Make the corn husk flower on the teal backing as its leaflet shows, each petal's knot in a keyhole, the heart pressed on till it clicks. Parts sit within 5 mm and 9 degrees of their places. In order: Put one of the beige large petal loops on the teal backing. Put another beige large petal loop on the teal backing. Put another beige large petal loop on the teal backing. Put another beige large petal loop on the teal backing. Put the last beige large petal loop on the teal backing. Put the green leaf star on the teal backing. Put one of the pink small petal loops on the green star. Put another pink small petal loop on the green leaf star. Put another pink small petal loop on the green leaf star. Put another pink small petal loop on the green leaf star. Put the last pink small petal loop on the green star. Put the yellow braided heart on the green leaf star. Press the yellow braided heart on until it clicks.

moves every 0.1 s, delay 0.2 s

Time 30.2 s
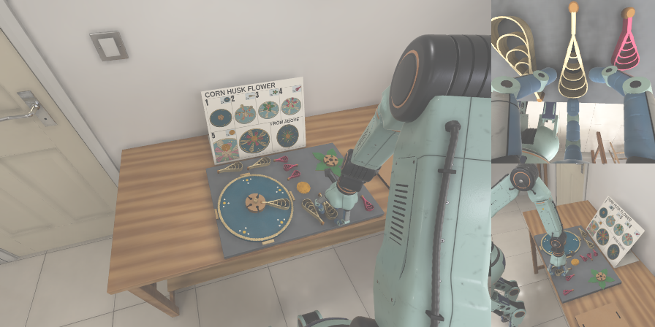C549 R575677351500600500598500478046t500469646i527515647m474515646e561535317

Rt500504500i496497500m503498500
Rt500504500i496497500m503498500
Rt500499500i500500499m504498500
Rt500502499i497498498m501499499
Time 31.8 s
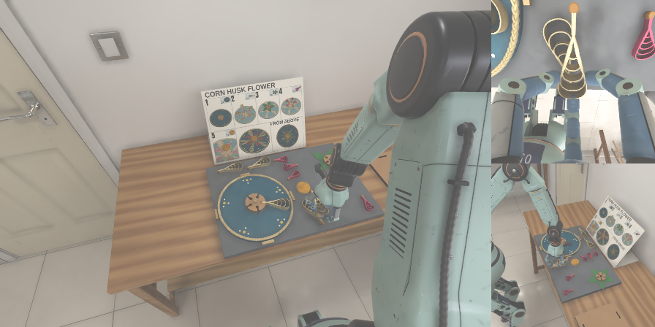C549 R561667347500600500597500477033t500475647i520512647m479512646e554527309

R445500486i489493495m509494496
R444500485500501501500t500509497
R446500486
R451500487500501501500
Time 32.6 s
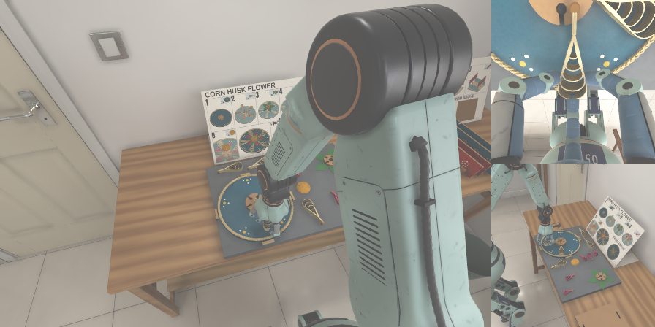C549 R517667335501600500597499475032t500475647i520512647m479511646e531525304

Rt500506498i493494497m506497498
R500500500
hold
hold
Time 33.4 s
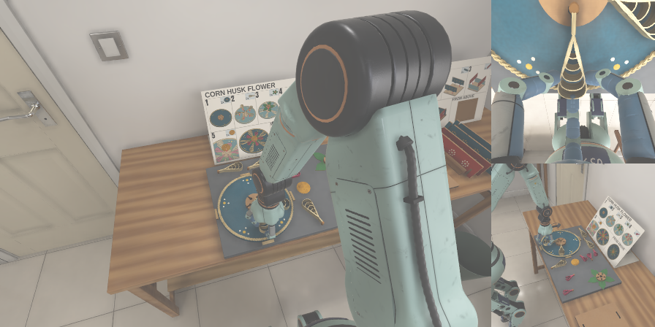C549 R515670335500600500597500474033t500475647i520512647m479512646e529527305

R500504500
R500506500
R500507500
R500507500
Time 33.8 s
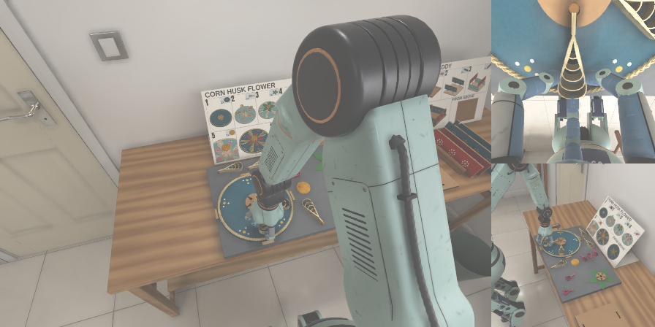C549 R515672335500600500597500474033t500475647i520512647m479512646e528528306

R500506500
R500505500
hold
hold
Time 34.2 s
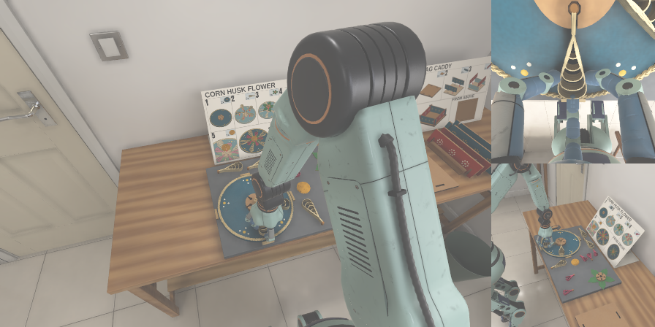C549 R515675335500600500597500474033t500475647i520512647m479512646e527530308

Rt500505498i495495498m505497498
Rt500502499i498498499m502499499
Rt500499500i501501500m499501500
Rt500497500i503502500m497502500
Rt500495500i504502500m495503500
Rt500495500i506503500m495503500
Rt500497500i504502500
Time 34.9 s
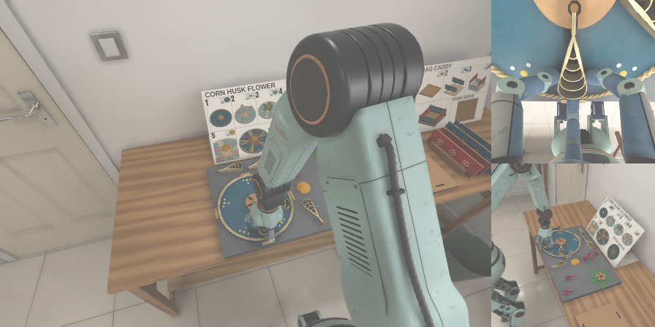C549 R515675335500600500597500474037t500472647i522513647m477513646e527530309

hold
R500499500
R500495500t500501500
R499488502500499500500t500499500
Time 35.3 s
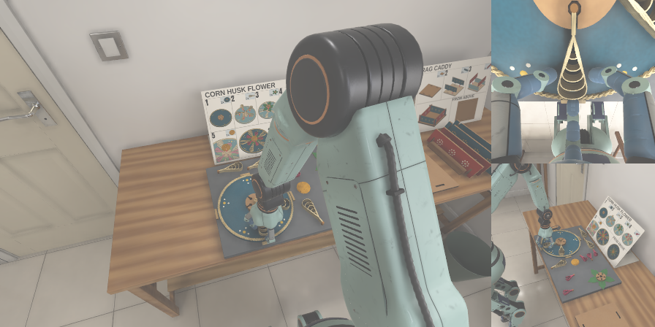C549 R515675335500600500597500474046t500468647i527516647m473515646e527530309

R496476511500493500500t500499500
R493468523499485500500t500499500
R487475538499474500500
R482486552500465500500t500501500
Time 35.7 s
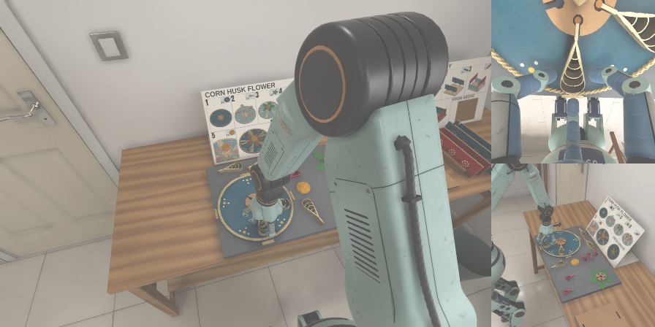C549 R514667338500600500598500482047t500468647i527516647m473516646e528527305

R480495558500461500500
R480499559500460500500
R480500559500459500500
R480501559500460501500
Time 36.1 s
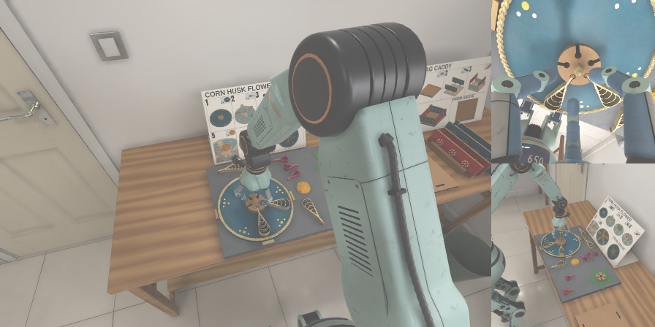C549 R506661361500600500594500534047t500469647i527516647m473516646e528530309

R480504558501461501500
R481507559501460501500
R482516554501463500500
R484524546501468500500
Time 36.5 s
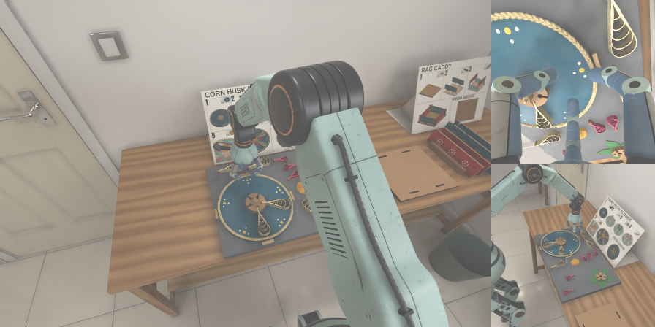C549 R497662386500600499557501582046t500469647i527516647m473516646e523545321

R490521529501480501500
R496514514501491501500
R499506505502497500500
hold
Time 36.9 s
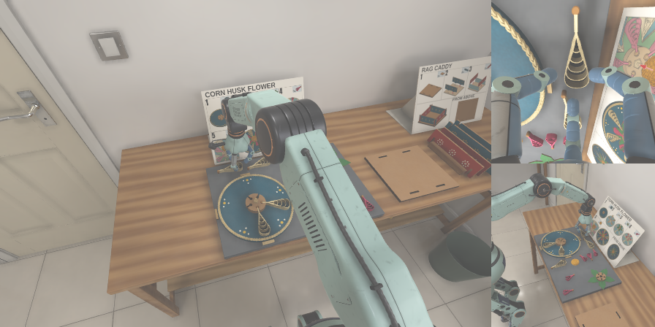C549 R492670403500600499521501598046t500469647i527516647m473516646e520567331

hold
hold
R501502500
R501504500
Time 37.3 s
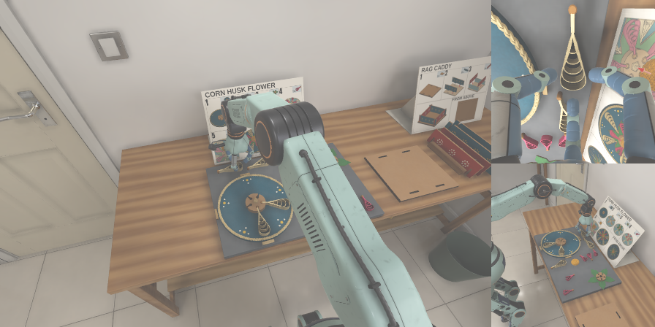C549 R492671404500600500520500598046t500469647i527516647m473516646e519569332

R500509500
R500512500
R500510500
R500505500500499501500t500505500i495497500m503498501
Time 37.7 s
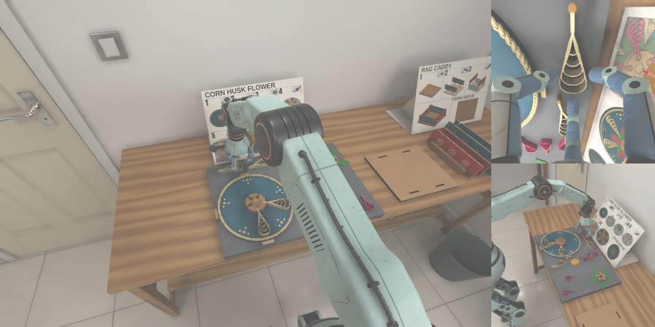C549 R492674404500600500520500598046t500469647i527516647m473516646e519570332

R500502500
R500501500500500500500t500505500i495497500m504498500
Rt500505500i495497500m505497500
Rt500505500i495497500m505497500
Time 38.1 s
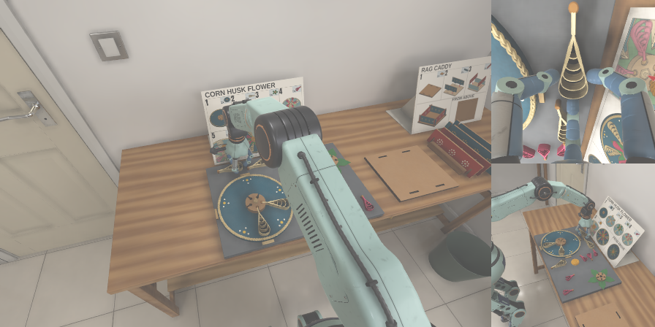C549 R492676404500600500519500598039t500473647i523513647m475514647e519572333

Rt500499500i499499500m505497500
Rt500502499i496497498m503499499
Rt500506498i492495496m506496497
Rt500511496i488493494m510495495
Rt500511496i487493494m511494495
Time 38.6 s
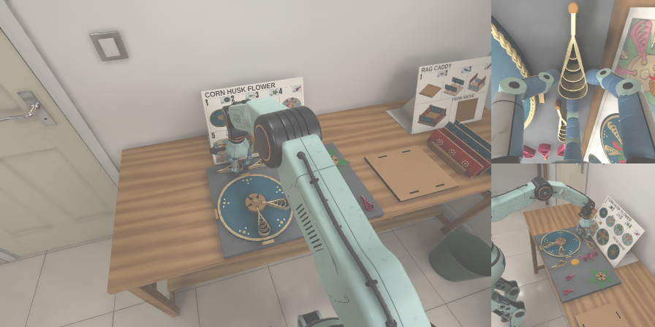C549 R492676404500600500519500598035t500474647i522512648m478512647e519572332

R500499500
R500495500
R501490500i489492495
R503483498500498500500
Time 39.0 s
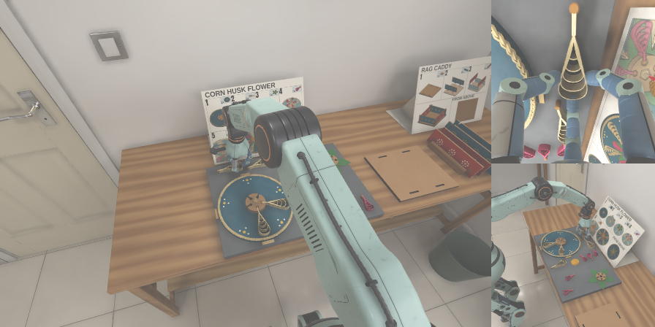C549 R492676404500600500519500598032t500476647i520512647m479512646e519572332

R507478495500493500500
R518484486499482500500
R530493477499471500500
R539497471500464500500
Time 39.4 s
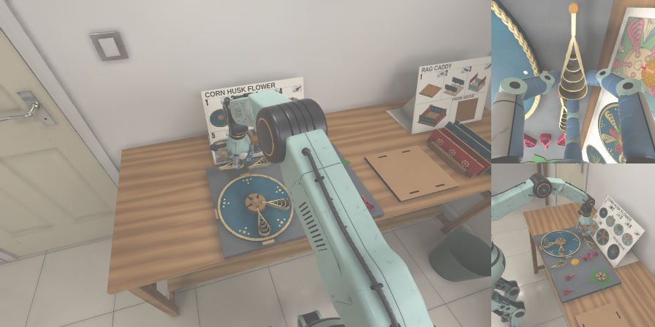C549 R493670403500600500515500599032t500476647i521512647m479512646e520566331

R541499469500461500500
R538500471499463500500
R531501476499469500500
R519503485499481499500
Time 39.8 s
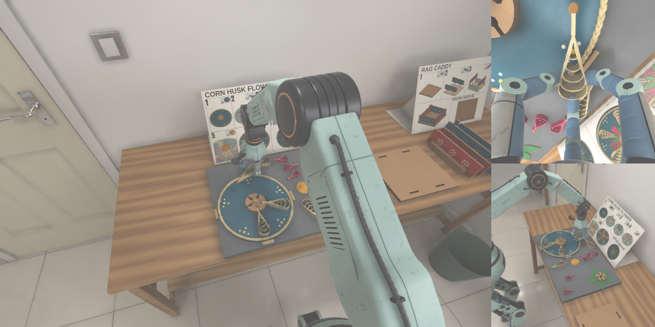C549 R509668391499600501465499594032t500476647i521512647m479512646e528551326

R508505494499493499500
hold
R500502500
hold
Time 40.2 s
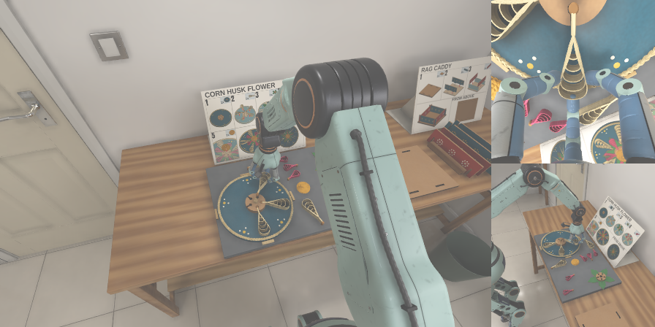C549 R518669384500600500438500578032t500476647i521512647m479512646e532546324

R500500500500499500500
R500500500
hold
hold
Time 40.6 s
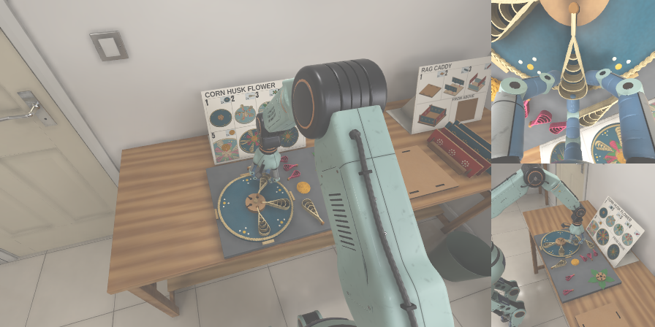C549 R518669384500600500437500578032t500476647i521512647m479512646e532546324

R499501500
R499502499
R499503499
R499503500
R500504501
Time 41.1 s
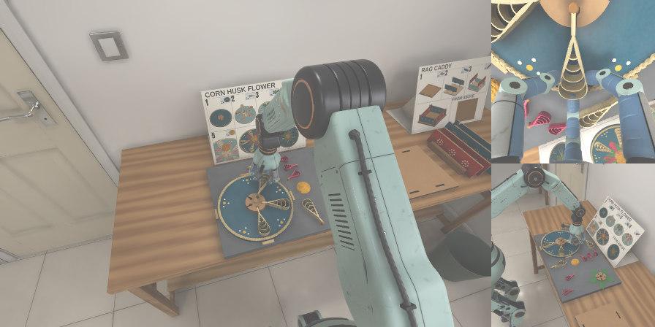C549 R518670384500600500437500578032t500476647i521512647m479512646e532546324

R500505500
R500506500
R500507500
R500507500i489491495m510493495
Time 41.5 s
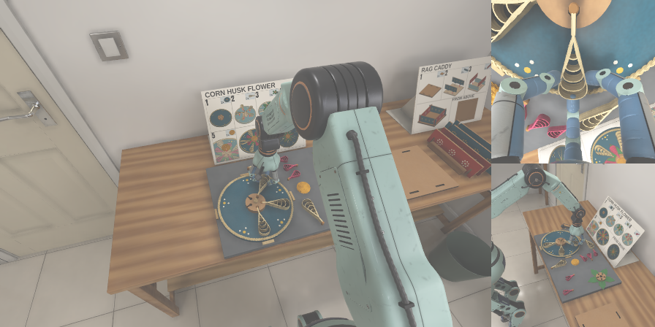C549 R518672384500600500437500578032t500476647i521512647m479512646e532547325

R500505500
R500503500
hold
Rt500508497i491493496m508495496
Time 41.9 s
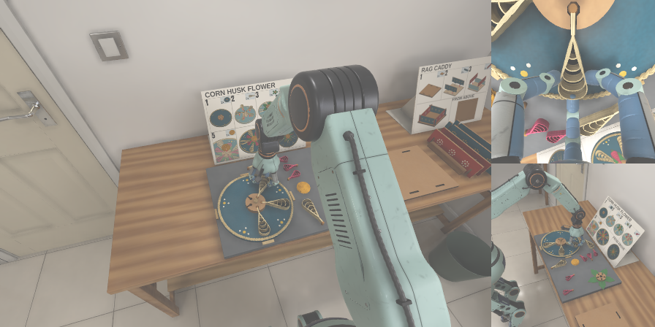C549 R518675384500600500437500578032t500475647i521512647m479512646e531549326

Rt500507497i493494497m506496497
Rt500505498i494495498m505497498
Rt500502499i498498499m502499499
Rt500499500i501500500m499500500
Rt500497500i503501500m498501500
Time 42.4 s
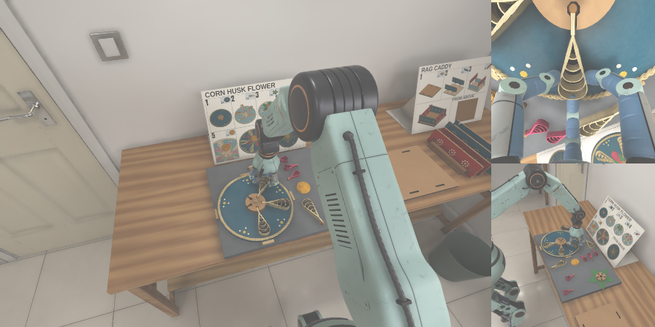C549 R518675384500600500437500578033t500475647i521512647m479512646e531549326

Rt500495500i504502500m496502500
Rt500495500i506503500m495503500
Ri504503500m496502500
Rt500499500
R500499500i500501500
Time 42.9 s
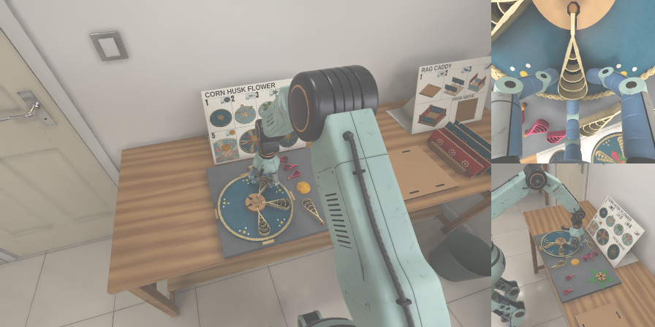C549 R518675384500600500437500578042t500470647i525514647m475514646e531549326

R500494500
R500488501500501500500m500501500
R501485506500504500500
R502487514500509500500
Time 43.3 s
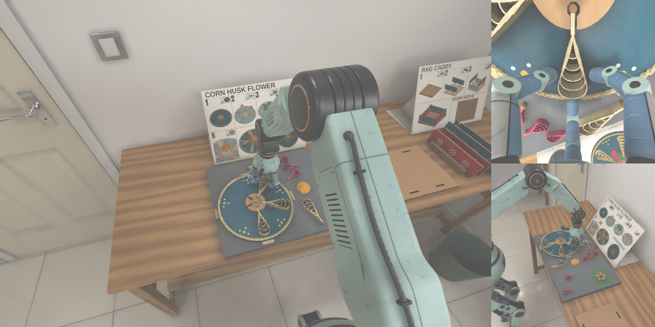C549 R518674384500600500437500578046t500469647i527516647m473515646e532548325

R504492531500519500500
R506498547500528500500
R507502552500532500500
R506504545501528499500
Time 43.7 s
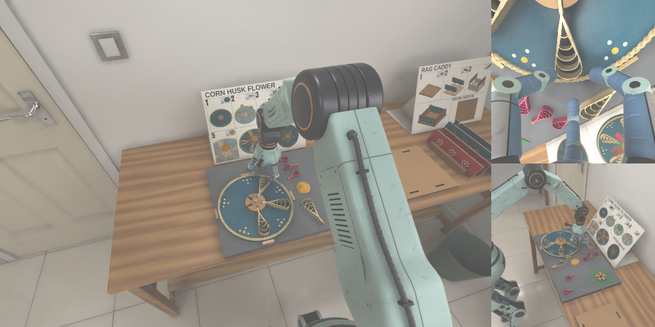C549 R518668391500600500450500587047t500469647i527516647m473516646e533550327

R504507528501518499500
R502509513501509500500
R500506505
R500502501
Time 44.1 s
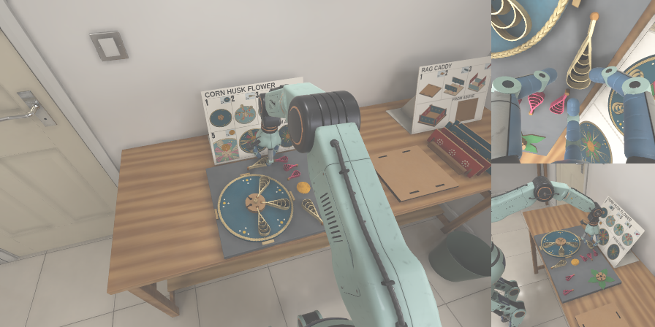C549 R521670409500600499487501599047t500469647i527516647m473516646e534566334

hold
hold
R499502501
R497505502
